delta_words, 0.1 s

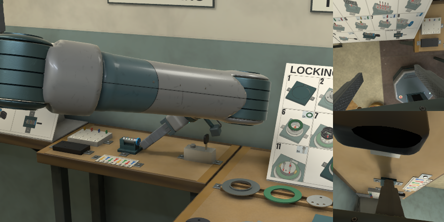R -67 559 1440, -69 65 33, -43 0 -90, 0. L -524 283 1528, 0 100 0, 94 0 -35, 128. Camera 590, -1 31 95, 100 2 0

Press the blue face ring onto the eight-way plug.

R left 4 away 2 open 1 L right 0 tipaway 0
